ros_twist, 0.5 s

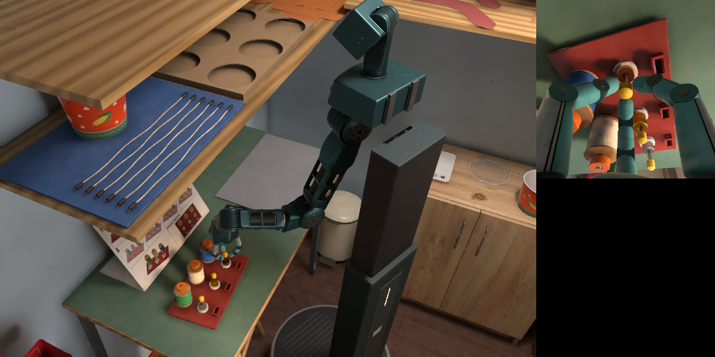R 277 326 951, 0 0 -100, -96 27 0, 20, tips 0 -18 152, 16 9 152, -16 9 152. Base. Camera -610 916 2223, 56 -50 -66, -66 -75 1

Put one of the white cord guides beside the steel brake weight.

twist: {linear: {x: 0.000, y: -0.010, z: 0.039}, angular: {x: 0.00, y: 0.00, z: 0.00}}
gripper: {position: 0.024}
thumb: {thumb_x: 0.000, thumb_y: -0.003, thumb_z: 0.000}
index: {index_x: 0.000, index_y: 0.000, index_z: 0.000}
middle: {middle_x: -0.005, middle_y: 0.003, middle_z: 0.002}
cmd_vel: {linear: {x: 0.000, y: 0.000}, angular: {z: 0.000}}
